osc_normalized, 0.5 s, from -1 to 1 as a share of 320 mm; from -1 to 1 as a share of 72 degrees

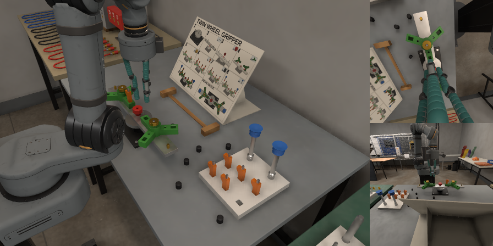R 411 129 1040, 0 0 -100, -86 -51 0, 26. Base. Camera 107 -562 1523, 43 65 -63, 83 -56 0

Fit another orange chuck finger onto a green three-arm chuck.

[0.000, 0.000, 0.000, 0.000, 0.000, 0.000, 0.59, -0.003, -0.134, 0.000]
